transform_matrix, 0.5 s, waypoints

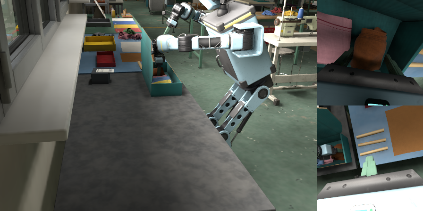R 401 -391 242, 48 0 -88, -1 -100 0, 0. L 497 -155 31, 0 -17 -98, -1 -98 17, 88. Base. Camera 893 1990 710, -17 -90 -40, -98 18 2
right matrix: 0.879 -0.006 0.477 0.401 -0.007 -1.000 0.001 -0.391 0.477 -0.004 -0.879 0.242; gripper: 0.000
left matrix: 1.000 -0.014 0.001 0.497 -0.013 -0.985 -0.173 -0.155 0.003 0.173 -0.985 0.031; gripper: 0.088
base: 0.000 0.000 0.000

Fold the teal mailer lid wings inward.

right matrix: 0.879 -0.006 0.477 0.401 -0.007 -1.000 0.000 -0.391 0.477 -0.004 -0.879 0.242
left matrix: 1.000 -0.016 0.001 0.497 -0.015 -0.985 -0.172 -0.151 0.004 0.172 -0.985 0.033; gripper: 0.099
